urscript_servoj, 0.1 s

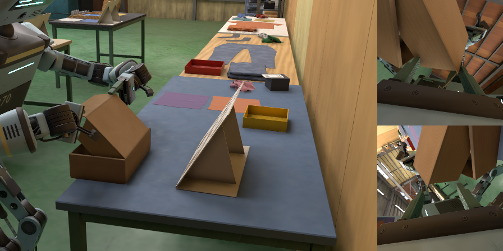R joints 78 63 -47 102 139 -75 -148, 448 -213 200, -16 91 -38, -14 -40 -90, 70. L joints 80 45 -52 100 131 -70 -150, 459 95 178, -26 -91 -32, 1 -34 94, 85. Torso joints 418. Base. Camera 956 -1401 662, -13 93 -34, 99 15 3
servoj([1.3687, 1.0959, -0.8251, 1.7881, 2.4188, -1.3020, -2.5826]) # right
rq_move(93) # right
servoj([1.3990, 0.7910, -0.9074, 1.7447, 2.2816, -1.2140, -2.6181]) # left
rq_move(59) # left
set_torso([0.418])
set_base([0.000, 0.000, 0.0000])

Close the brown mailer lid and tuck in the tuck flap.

servoj([1.4304, 1.1212, -0.8418, 1.8340, 2.3753, -1.2703, -2.3894]) # right
rq_move(86) # right
servoj([1.4015, 0.7914, -0.9084, 1.7424, 2.2796, -1.2153, -2.6150]) # left
rq_move(60) # left
set_torso([0.417])
